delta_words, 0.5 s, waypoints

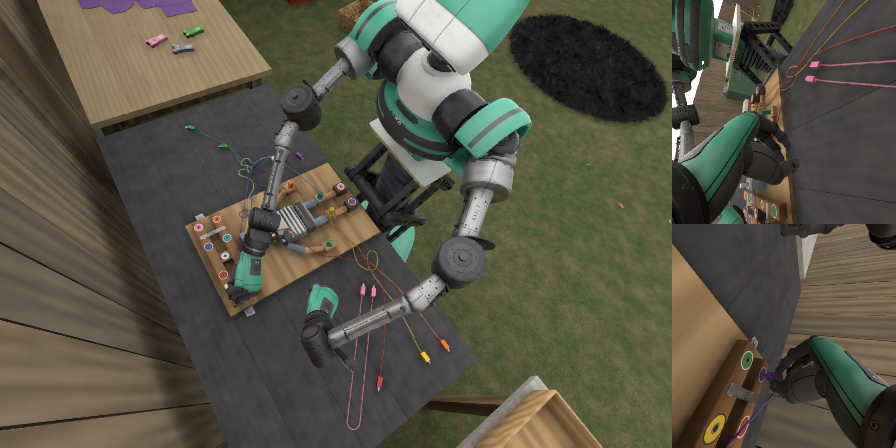R -170 870 234, -65 71 -27, 37 -1 -93, 2, tips 21 34 125, 22 58 125, 5 44 116, -9 33 67, -20 34 60. L 42 862 211, -37 90 25, -56 0 -83, 9, tips 21 -30 124, 21 -63 125, 5 -44 116, -9 -33 67, -20 -34 60. Base. Camera 928, 11 88 46, 99 -12 0

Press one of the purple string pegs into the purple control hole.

R down 4 away 1 tipaway 0 close 2t501508498i499493498m500500500r500500500l501500500 L right 0 open 1t500500500i500500500m500500500r500500501l501500500
